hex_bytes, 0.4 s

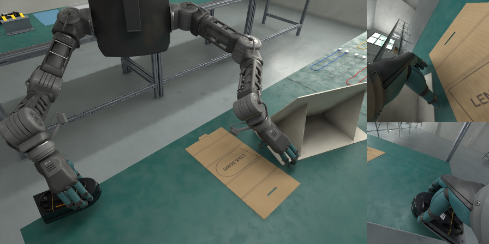R -267 592 398, 23 96 16, 54 0 -84, 68, tips 15 2 125, 21 83 126, 4 86 126, -12 84 122. L 331 663 592, 31 91 26, -67 2 74, 96, tips 15 12 123, 21 -106 124, 4 -106 125, -13 -107 122. Base. Camera 1492, 1 66 75, 100 -1 0

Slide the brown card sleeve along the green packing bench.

8008008008008008007328008008008008008008008008008008008008F87FD86980A805837000800800800800800800800800800800800800800800800
